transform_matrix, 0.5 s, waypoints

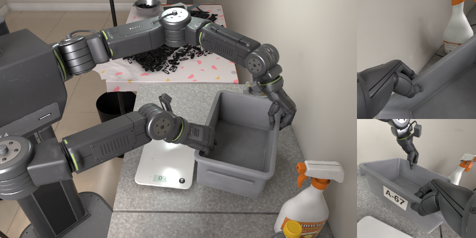R 466 338 144, -23 41 -88, 79 61 8, 0, tips 13 35 103, 18 48 106, 4 46 105, -11 43 102, -24 43 92. L 574 526 142, 0 -22 -97, -91 -41 10, 0, tips 13 -30 104, 18 -43 105, 3 -40 102, -10 -39 102, -24 -41 92. Camera 834 -103 737, -54 51 -67, 69 72 -1
right matrix: -0.566 0.791 -0.231 0.466 0.679 0.607 0.412 0.338 0.466 0.077 -0.881 0.144; gripper: 0.000; thumb: 0.013 0.035 0.103; index: 0.018 0.048 0.106; middle: 0.004 0.046 0.105; ring: -0.011 0.043 0.102; little: -0.024 0.043 0.092
left matrix: 0.420 -0.907 -0.002 0.574 -0.884 -0.409 -0.224 0.526 0.202 0.096 -0.975 0.142; gripper: 0.000; thumb: 0.013 -0.030 0.104; index: 0.018 -0.043 0.105; middle: 0.003 -0.040 0.102; ring: -0.010 -0.039 0.102; little: -0.024 -0.041 0.092

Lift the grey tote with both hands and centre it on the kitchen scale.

right matrix: -0.533 0.815 -0.227 0.440 0.706 0.576 0.412 0.325 0.466 0.059 -0.883 0.147; thumb: 0.017 0.066 0.084; index: 0.016 0.025 0.094; middle: 0.004 0.036 0.100; ring: -0.010 0.037 0.100; little: -0.023 0.043 0.092
left matrix: 0.385 -0.923 -0.005 0.557 -0.900 -0.374 -0.223 0.509 0.204 0.090 -0.975 0.147; thumb: 0.019 -0.068 0.081; index: 0.015 -0.020 0.093; middle: 0.004 -0.036 0.100; ring: -0.010 -0.035 0.100; little: -0.022 -0.038 0.091
